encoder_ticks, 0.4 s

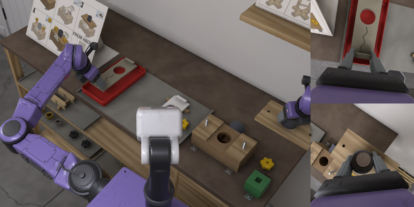R joints 112 29 78 71 85 81 -23, 664 -105 165, 35 30 -89, 65 -76 0, 58. L joints 112 97 80 92 65 92 -38, 476 592 82, 42 -4 -90, -9 -100 0, 47. Torso joints 597. Base. Camera -339 -262 1199, 56 39 -73, 58 -81 1
3324,2380,2940,2854,3013,2969,1791,58,3319,3155,2960,3089,2789,3094,1610,47,597,0,0,2048

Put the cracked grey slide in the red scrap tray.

3325,2380,2940,2855,3013,2969,1791,48,3316,3160,2948,3088,2804,3071,1608,37,597,0,0,2048
